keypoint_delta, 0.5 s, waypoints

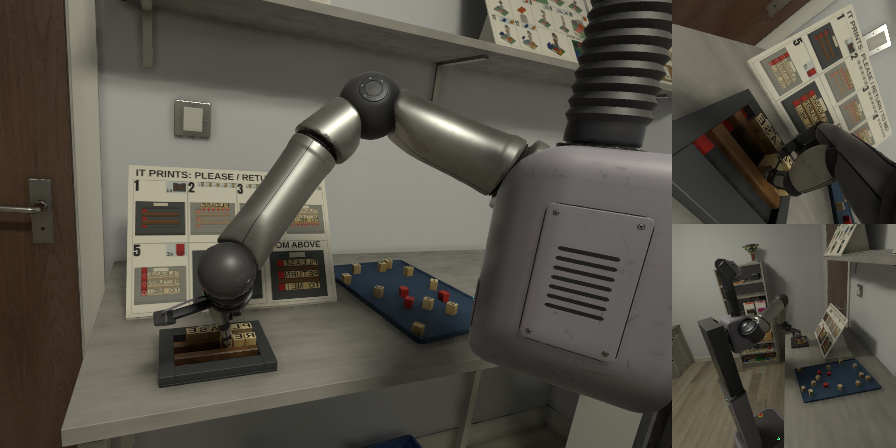R -145 340 596, 10 97 22, -36 -17 92, 8, tips 14 25 104, 13 53 105, 6 38 53, -9 37 46. Base. Camera 379, 2 23 97, 99 -10 0

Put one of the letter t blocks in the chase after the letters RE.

R494509521511498474517507461t501511497i501489497m500500500r500500500 B500500500
